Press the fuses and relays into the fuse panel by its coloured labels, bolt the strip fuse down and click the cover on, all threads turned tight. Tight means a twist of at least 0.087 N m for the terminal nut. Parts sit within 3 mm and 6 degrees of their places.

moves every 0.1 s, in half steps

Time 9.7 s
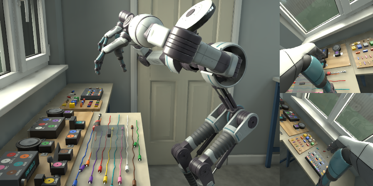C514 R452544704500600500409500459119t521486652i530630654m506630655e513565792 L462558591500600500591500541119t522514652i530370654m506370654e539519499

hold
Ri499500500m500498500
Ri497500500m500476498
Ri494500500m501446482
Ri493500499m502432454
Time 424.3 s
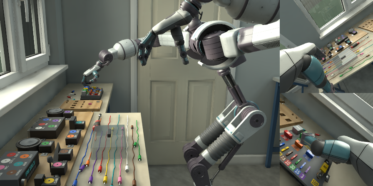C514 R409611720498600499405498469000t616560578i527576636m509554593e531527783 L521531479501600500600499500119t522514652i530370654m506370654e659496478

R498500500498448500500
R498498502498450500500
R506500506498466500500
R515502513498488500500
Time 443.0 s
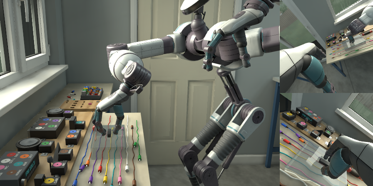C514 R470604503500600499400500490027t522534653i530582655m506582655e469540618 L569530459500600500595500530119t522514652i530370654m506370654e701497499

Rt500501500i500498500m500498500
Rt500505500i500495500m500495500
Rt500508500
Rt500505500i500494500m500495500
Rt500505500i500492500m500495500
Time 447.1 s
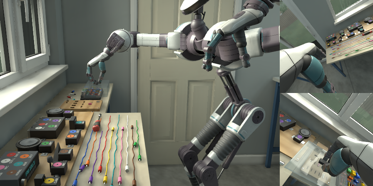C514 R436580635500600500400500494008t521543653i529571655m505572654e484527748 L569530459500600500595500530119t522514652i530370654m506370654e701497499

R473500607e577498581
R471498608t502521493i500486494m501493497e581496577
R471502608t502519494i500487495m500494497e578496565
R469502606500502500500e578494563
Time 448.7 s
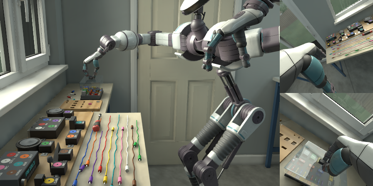C514 R416585699500600500400500495008t521543653i530571655m506572654e527526780 L569530459500600500595500530119t522514652i530370654m506370654e700497499

R500502498t501514496i500490497m501495498
R500514500t501513496i499491497
R500526500t501514496
R500530500498502502500t501513496
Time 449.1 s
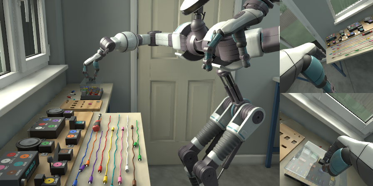C514 R416589698500600499400500495009t521542653i529571655m506572654e527526780 L569530459500600500595500530119t522514652i530370654m506370654e700497499

R500528498i500491497m500496498
R502524500t501512497i500492497
R500522500t501511497
R500518500
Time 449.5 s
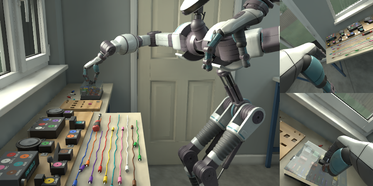C514 R416594698500600499400500495009t521542653i529571655m506572654e527527780 L569530459500600500595500530119t522514652i530370654m506370654e700497499

R500512500
R500508500
R500508500
R500510500t502512496
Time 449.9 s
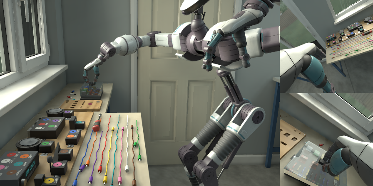C514 R416597698500600499400500495009t521542653i529571655m506572654e526527780 L569530459500600500595500530119t522514652i530370654m506370654e700497499

R500510500
R500506500
Rt501515495i500490496m500495497
Rt502518494i500488495m500494497
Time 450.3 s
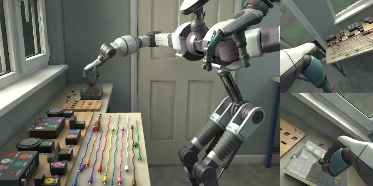C514 R416598698500600499400499495009t522542653i530571654m506572654e526528779 L569530459500600500595500530119t522514652i530370654m506370654e700497499

Rt502520493i500487495m500493497
Rt502523492i500485494m500492497
Rt503525491i499484494
Rm500492496
Rt503524491
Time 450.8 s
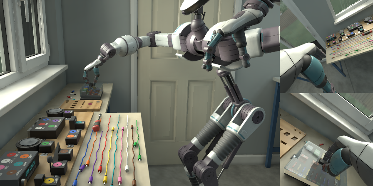C514 R416598698500600499400500496008t521543653i529571654m506572654e526528779 L569530459500600500595500530119t522514652i530370654m506370654e700497499

Rt503522492i500485494
R500498502t502521493i500486495m501493497
Rt502520493
Rt502519494i500487495
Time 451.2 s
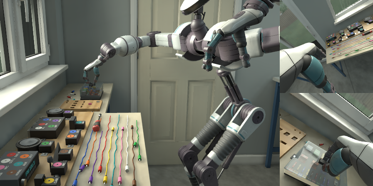C514 R416598698500600499400499495008t521543653i530571655m506572654e526527780 L569530459500600500595500530119t522514652i530370654m506370654e700497499

R502502500t502518494m500494497
R502510500t502517494i500488495
R500516500t502517495i499489496
R500516500
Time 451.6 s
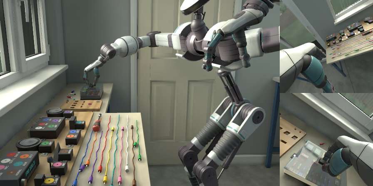C514 R416600699500600499400500496009t522542653i530571654m506572654e526528779 L569530459500600500595500530119t522514652i530370654m506370654e700497499

R500516500t502519494i499488495
R500524500
R500534500
R500542502t503521493i500485495
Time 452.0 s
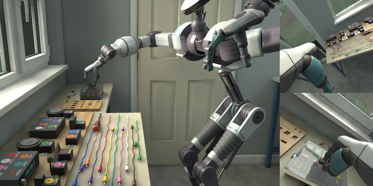C514 R416600698499600498400499496008t521543653i529572654m505572654e526528779 L569530459500600500595500530119t522514652i530370654m506370654e700497499

R498544502t503523492i500484494m501492497
Rt503525491i500482494
R498538500t503524491i500483493
R500526500
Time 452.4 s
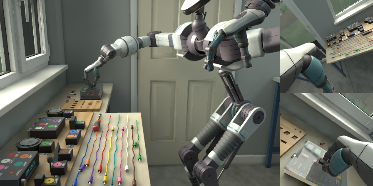C514 R416600699499600498400499496008t521543653i530571654m506572654e526528779 L570530459500600500595500530119t522514652i530370654m506370654e700497499

R500516500t503523492i499485494
R500510500t502522492m500493497
R500508500
hold
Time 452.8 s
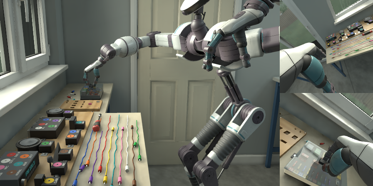C514 R416600698500600498400500496008t521543653i530571654m506572654e526528779 L569530459500600500595500530119t522514652i530370654m506370654e700497499

Rt503521493i500486495
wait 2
R500500500
R500492500t502520493
R500490498i499487495m500494498
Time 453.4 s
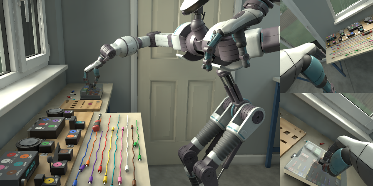C514 R416600699500600499400500496009t522542653i530571654m506572654e526528779 L568530459500600500595499530119t522514652i530370654m506370654e701497499

Rt501519494
Rt501518494i499488495
R500492500
Rt501513496i500491497m501496498
Rt500504499i500497499m500499499
Rt500499500i500501500m500501500
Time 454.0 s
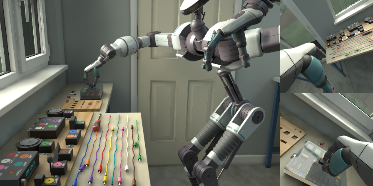C514 R416600699500600499400500496010t521542653i530571655m506572655e526528780 L568530459500600500595499530119t522514652i530370654m506370654e701497499

hold
Ri500501500m500501500
Rt500500499i500501500m500502500
Rt500497500i500503500m500503500
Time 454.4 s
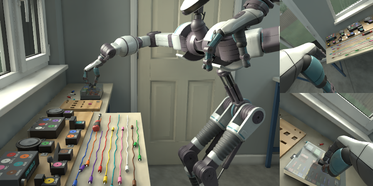C514 R416598698499600499400499495013t521540653i530573655m505574655e526528780 L569530459500600500595500530119t522514652i530370654m506370654e701497499

Rt500493500i500508500m500507500
Rt500493500i500508500m500507500
Rt500496500
hold
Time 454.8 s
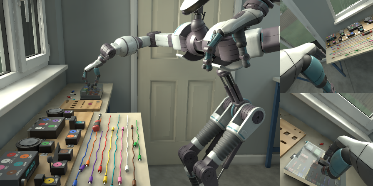C514 R416599699499600499400499495027t521534653i530581655m505581654e526528780 L569530459500600500595500530119t522514652i530370654m506370654e700497499

hold
hold
R500494500
R500482500
R500466500
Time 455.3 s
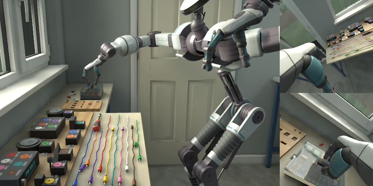C514 R416596699500600499400500496027t521534653i530581655m505581655e526528780 L569530459500600500595500530119t522514652i530370654m506370654e700497499

R500456500
R500468500
hold
hold
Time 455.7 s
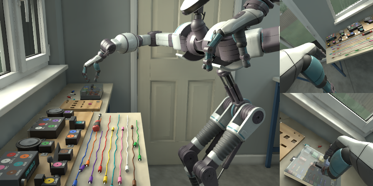C514 R416591699500600499400499496027t521534653i530581655m505581655e527527780 L569530459500600500595500530119t522514652i530370654m506370654e700497499

hold
hold
R500472500t500499500i500502500m500502500
R504444500t500495500i500506500m500506500
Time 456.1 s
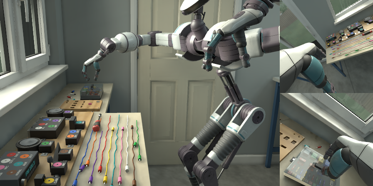C514 R416587699499600499400499496029t521533653i530582655m505582655e527527780 L569530459500600500595499530119t522514652i530370654m506370654e700497499

R518428505t500492500i500509500m500509500
R535428510t500489500i500511500m500511500
R561436520t500489500i500511500m500511500
R583448525t500488500i500511500m500511500e576492527 Le500500498
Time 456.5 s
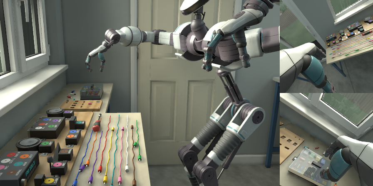C514 R426573702499600499400499495053t521521653i530595655m505595655e535524783 L569530459500600500595499530119t522514652i530370654m506370654e701497499

R596458530t500488500i500511500m500511500
R606460531t501491500i500509500m500508500
R604464531i500505500
R592466528
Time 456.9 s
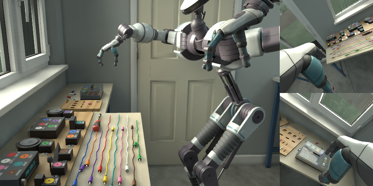C514 R447564708498600499400498495073t522511653i530605655m505605655e555523788 L569530459500600500595500530119t522514652i530370654m506370654e701497499

R571474522t500499500e572508508
R547484515
R522492505
R506500502
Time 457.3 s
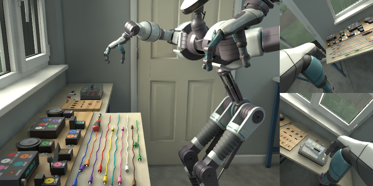C514 R456561711499600499400499495074t521510653i530605655m505605655e567525790 L569530459500600500595500530119t522514652i530370654m506370654e701497499

hold
hold
hold
hold
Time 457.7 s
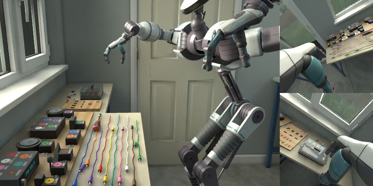C514 R456561711499600499400499495074t521510653i530605655m505605655e567524790 L569530459500600500595500530119t522514652i530370654m506370654e701497499

hold
hold
hold
hold
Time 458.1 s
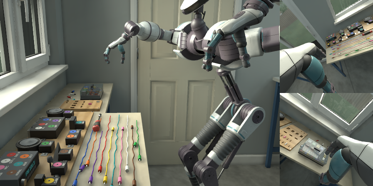C514 R456561711500600499400499495074t521510653i530605655m505605655e567524790 L569530459500600500595500530119t522514652i530370654m506370654e701497499

done
